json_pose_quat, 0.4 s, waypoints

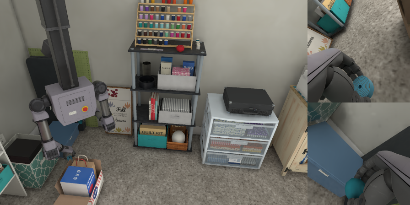R 402 -113 308, 26 -7 -96, 72 68 15, 37, tips 15 19 124, 23 71 126, 5 72 125, -13 66 121, -32 66 110. L 154 105 151, 13 5 -99, 17 98 7, 41, tips 15 -17 125, 23 -72 126, 5 -72 125, -12 -43 56, -28 -40 51. Base. Camera -1412 301 1679, 68 -49 -55, -58 -82 1
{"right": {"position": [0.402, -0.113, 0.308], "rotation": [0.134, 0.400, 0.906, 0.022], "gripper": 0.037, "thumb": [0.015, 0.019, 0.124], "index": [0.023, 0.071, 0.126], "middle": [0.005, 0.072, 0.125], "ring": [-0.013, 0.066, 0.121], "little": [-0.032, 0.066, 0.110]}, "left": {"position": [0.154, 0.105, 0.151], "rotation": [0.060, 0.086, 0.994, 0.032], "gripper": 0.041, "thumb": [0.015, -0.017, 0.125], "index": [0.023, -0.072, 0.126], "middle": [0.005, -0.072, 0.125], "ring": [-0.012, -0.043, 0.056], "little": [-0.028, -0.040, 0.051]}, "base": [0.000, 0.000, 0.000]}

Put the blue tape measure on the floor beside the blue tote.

{"right": {"position": [0.383, -0.126, 0.257], "rotation": [0.067, 0.455, 0.888, 0.023], "gripper": 0.022, "thumb": [0.017, 0.039, 0.120], "index": [0.023, 0.061, 0.123], "middle": [0.005, 0.066, 0.123], "ring": [-0.014, 0.065, 0.121]}, "left": {"position": [0.149, 0.043, 0.083], "rotation": [0.004, 0.099, 0.995, 0.005], "gripper": 0.025, "thumb": [0.016, -0.039, 0.120], "index": [0.023, -0.062, 0.123], "middle": [0.005, -0.061, 0.121]}}
